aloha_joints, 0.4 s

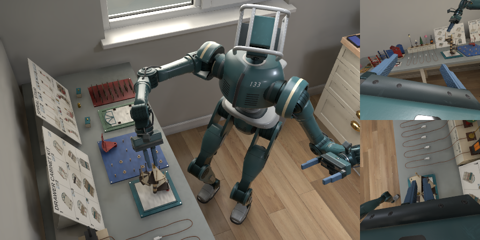R joints 91 26 -73 65 -85 76 -22, 634 -92 261, 27 47 -84, 87 -50 0, 16. L joints -17 29 69 123 112 -79 115, 319 435 287, 86 -51 -7, -49 -77 -41, 110. Torso joints 370. Base. Camera 1294 454 1411, -58 -38 -73, -58 82 4
[-0.295, 0.508, 1.210, 2.139, 1.952, -1.383, 2.004, 1.00, 1.586, 0.462, -1.274, 1.134, -1.479, 1.319, -0.387, 0.14, 0.370, 0.000, 0.000, 0.000]

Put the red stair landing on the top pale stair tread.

[-0.295, 0.508, 1.210, 2.139, 1.952, -1.383, 2.004, 1.00, 1.603, 0.632, -1.310, 1.370, -1.598, 1.273, -0.001, 0.14, 0.370, 0.000, 0.000, 0.000]
